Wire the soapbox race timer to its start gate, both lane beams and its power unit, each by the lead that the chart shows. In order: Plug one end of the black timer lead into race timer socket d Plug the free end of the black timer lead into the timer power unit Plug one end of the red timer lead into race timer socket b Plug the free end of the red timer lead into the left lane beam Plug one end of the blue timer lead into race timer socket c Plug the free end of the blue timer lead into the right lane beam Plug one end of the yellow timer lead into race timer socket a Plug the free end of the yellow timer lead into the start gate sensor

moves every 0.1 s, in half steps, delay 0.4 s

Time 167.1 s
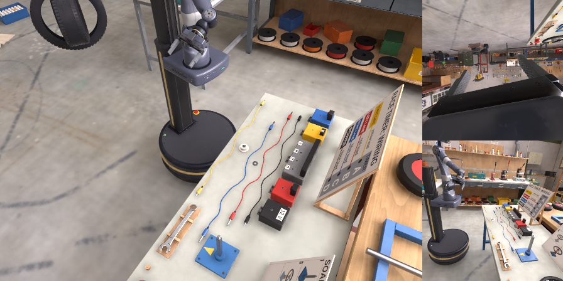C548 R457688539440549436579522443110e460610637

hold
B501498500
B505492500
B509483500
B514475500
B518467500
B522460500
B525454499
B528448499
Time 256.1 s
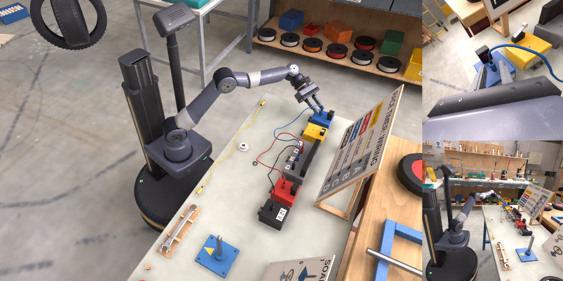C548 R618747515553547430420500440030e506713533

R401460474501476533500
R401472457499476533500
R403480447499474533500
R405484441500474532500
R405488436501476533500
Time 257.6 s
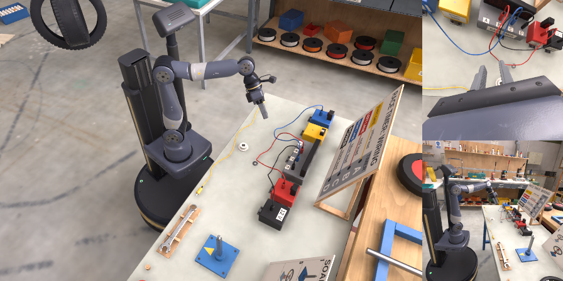C548 R547728484535585461495460408030e443684516

R412508424499474533500
R410512423498474535500
R410516423498474535500
R413518422498474535500
R413522422498474535500
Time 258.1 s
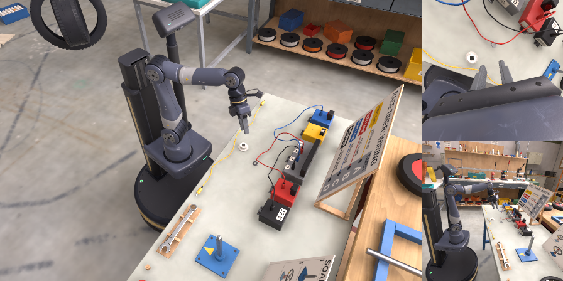C548 R523730464517593467530463412030e436684518

R415526423498474535500
R416530424498474535500
R416538424498474535500
R422548431499476533500
R431556437497476532500
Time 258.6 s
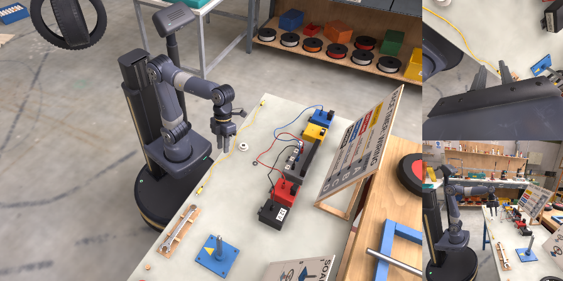C548 R500735444497595468560476424030e438684518

R448552452497482525500
R469540471498490513500
R486528485498496506500
R493514493498498503500
R498504496
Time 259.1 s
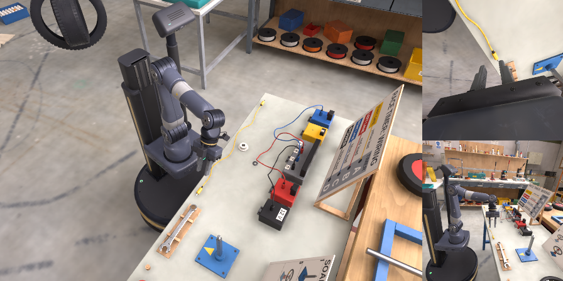C548 R479747425477591464581497441030e442684514

hold
hold
hold
hold
R500502500
hold
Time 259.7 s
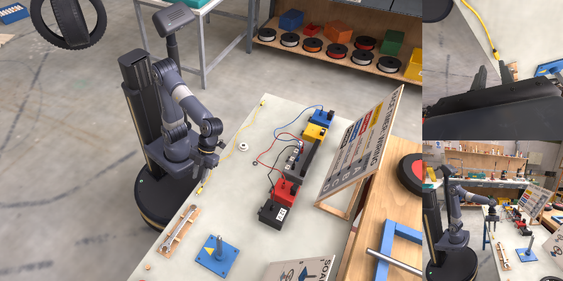C548 R476752422475589462582500443030e444684512

R500500500
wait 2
R499510492500496500491
R500524483500492500500
R502540477500490500500
R500550476500490500500
R499542484500492500500
R499526494
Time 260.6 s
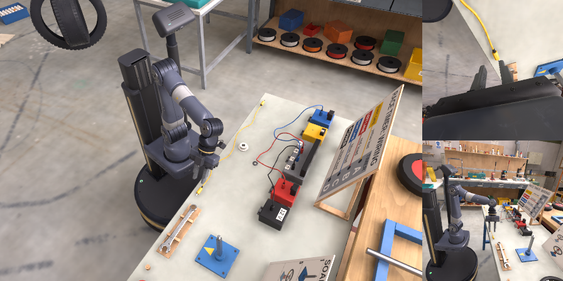C548 R477753422475589462583500444030e444684512

R500514500
R500510500
R500506500
hold
R500506500501500498479
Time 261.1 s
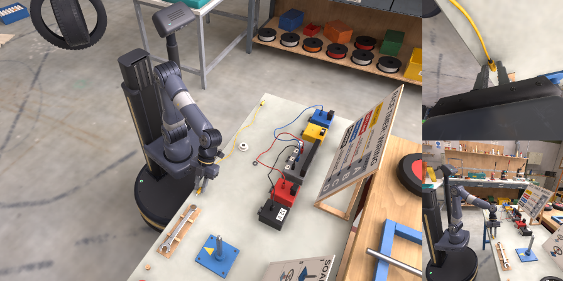C548 R477764417478589461587500451021e446684508

hold
hold
hold
hold
hold
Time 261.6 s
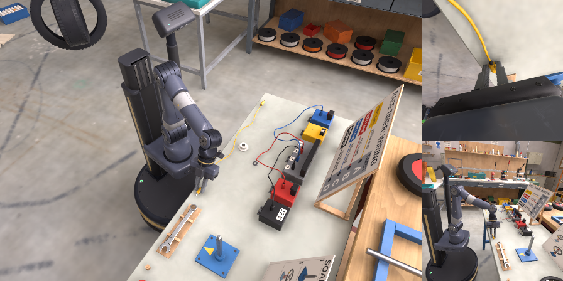C548 R476764417477589461587500450014e446684508

R506490499501500496500
R510470500501498491500
R518438503504496481500
R530418506509494470500
R550414513511492459500
R571418518515492454500
R586426524516494453500
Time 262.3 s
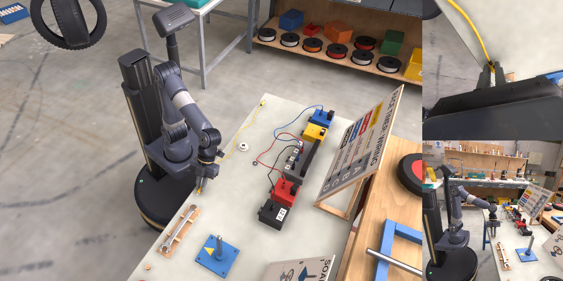C548 R478762417480590461587498451012e446684509

R596440530519498452500
R602450539522500452500
R604460546522502452500
R607468553523504453500
R603476555525506457500
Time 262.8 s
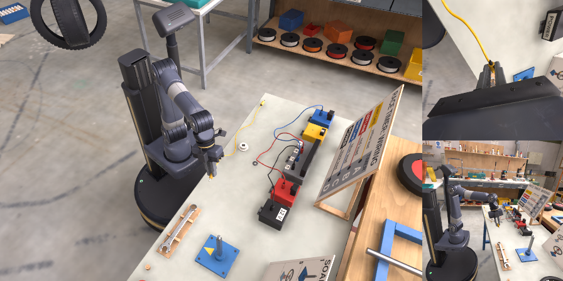C548 R493740421517594471584471454012e443684512

R604482558529510459500
R604484561530512460500
R601488558530514465500
R601492558531514466500
R600494556533516470500
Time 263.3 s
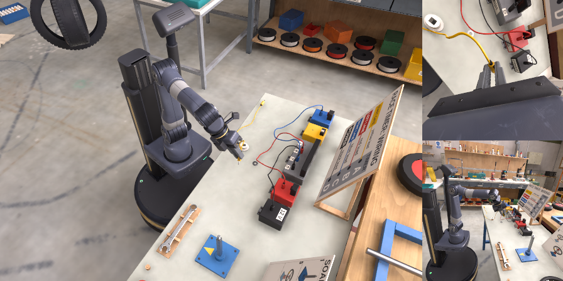C548 R521729434554583489565450444012e444684512

R600496553534518472500
R604498551533520477500
R602498547534520480500
R605500542536522484500
R603504538535522485500
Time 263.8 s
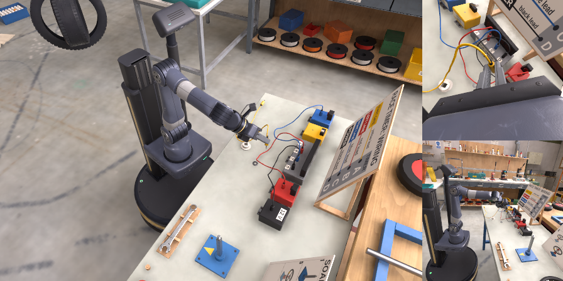C548 R549725450578563501540452422012e445684511

R602514535534522490500
R596530530535524492500
R568554518532522496500
R540576509528518498500
R515568503517510500500
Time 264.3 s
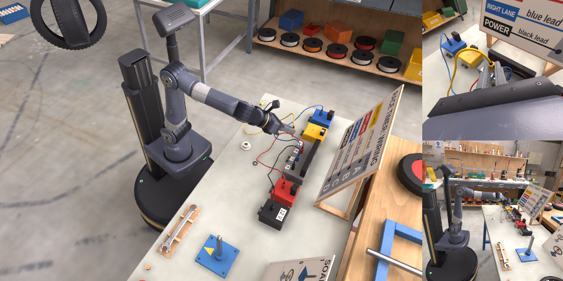C548 R577725462588548502516474405012e455685507

R503548502
R499528502502502501500
R497516500
R498508499
R498504499
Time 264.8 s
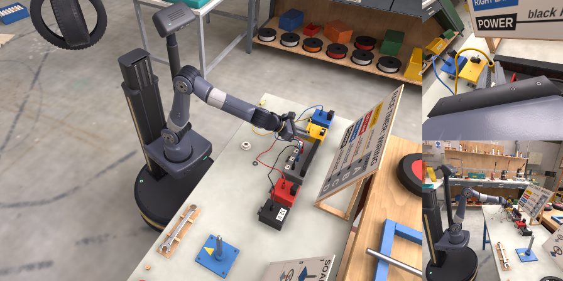C548 R593739466589545499499500400012e467688503

hold
R497500500
hold
hold
hold
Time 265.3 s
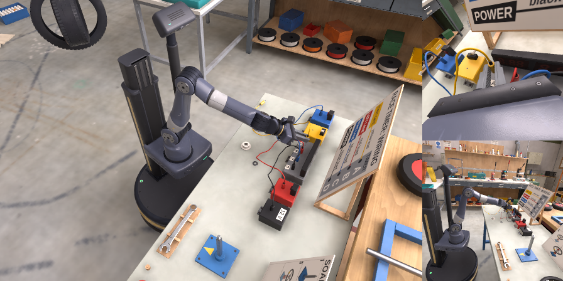C548 R593744466589546499498500400012e468689502

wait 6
R500508500
R499518502
R499520502
R497514500
R498508499
R500508500500500500500
hold
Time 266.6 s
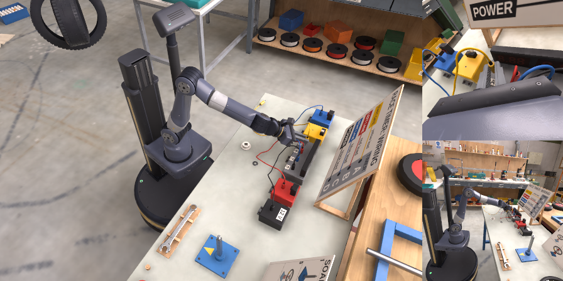C548 R593746467589546499498500400012e469689502

R500502500
hold
R500506500
R500512500
R500518500
R500522500
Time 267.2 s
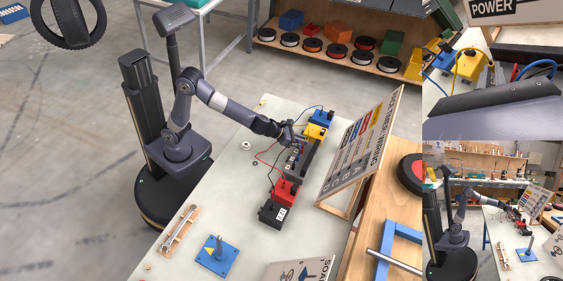C548 R592748467589545498498500400012e469689502

R500522500
R502518501
hold
hold
R500510500
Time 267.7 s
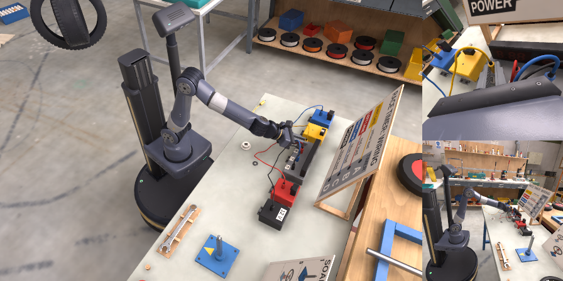C548 R592750467589545498498500400012e470689501

R500504500
R500500500
R500496500
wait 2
R500494500501500498515
hold
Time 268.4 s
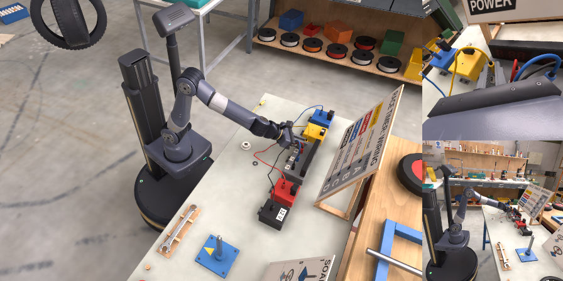C548 R592750467589545498498500400012e470690501

hold
hold
R497498500498500499503
R484490501
R470478501502502501500
